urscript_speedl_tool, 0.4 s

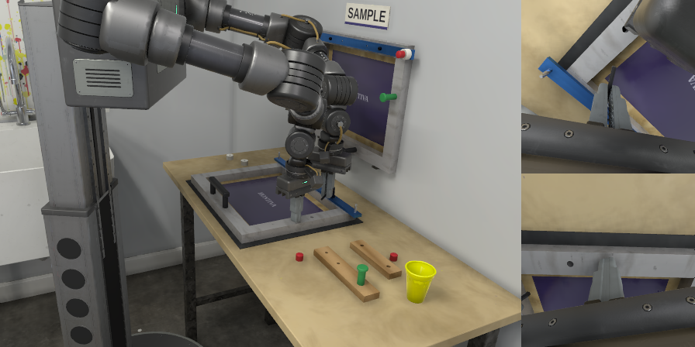R 109 565 1101, 0 100 0, -77 0 -64, 0. L 199 532 1188, 1 100 -1, -86 1 52, 4. Base. Camera 602, 1 37 93, 100 -3 0

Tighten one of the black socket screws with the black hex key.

speedl(in_tool([0.000, 0.000, 0.000, 0.00, 0.00, 0.00]), a=5) # right
rq_move(255) # right
speedl(in_tool([-0.004, 0.043, -0.001, -0.01, 0.00, 0.73]), a=5) # left
rq_move(255) # left
set_base([0.000, 0.000, 0.000])
